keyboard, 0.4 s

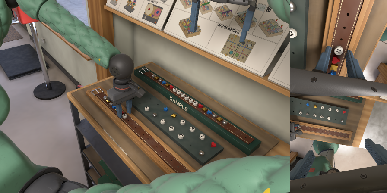R 179 223 572, 0 100 0, 88 0 -47, 110. L -76 626 738, 1 100 0, -78 0 -62, 33. Camera 683, 1 59 80, 100 -1 0

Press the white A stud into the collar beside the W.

L> d34 r17 s4 q1
